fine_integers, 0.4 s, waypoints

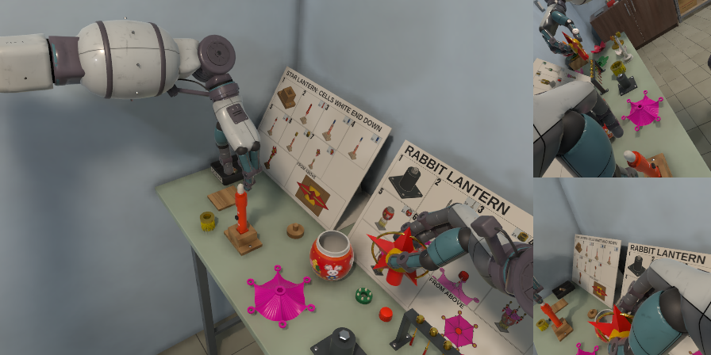R 661 -254 273, -2 71 -71, 100 3 0, 28, tips 22 32 153, 29 80 155, 6 80 154. L 769 127 204, 0 2 -100, 37 93 2, 31, tips 21 -23 153, 22 -93 155, 9 -54 93. Base. Camera 156 -290 770, 69 39 -61, 49 -87 0
66072,-25409,27345,-17253,-17844,-7190,2774,2186,3204,15310,2925,8041,15487,559,7996,15390,76876,12724,20357,-5824,-30782,-306,3086,2143,-2263,15283,2181,-9340,15478,888,-5437,9284,0,0,0

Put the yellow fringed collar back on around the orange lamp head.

66055,-25400,27258,-17294,-17827,-7159,1273,2446,5574,14616,2982,6422,14948,692,7251,15197,76496,16213,20810,5256,-30906,-55,3010,2128,-2275,15283,2180,-9334,15475,887,-5389,9210,-18,-39,0
